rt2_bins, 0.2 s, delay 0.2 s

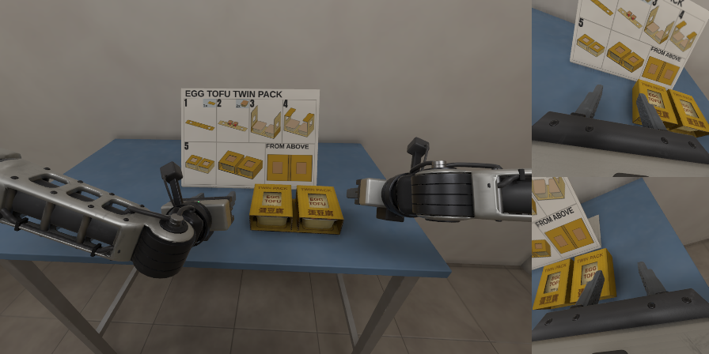R 544 -159 109, 78 11 -62, 7 -99 -9, 60. L 493 168 110, 93 2 -37, 7 -99 11, 60. Base. Camera 128 11 417, 83 11 -55, 13 -99 0

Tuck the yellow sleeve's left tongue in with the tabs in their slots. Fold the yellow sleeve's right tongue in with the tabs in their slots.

0 128 127 128 128 127 128 116 128 128 128 128 128 128 115 128 128 128
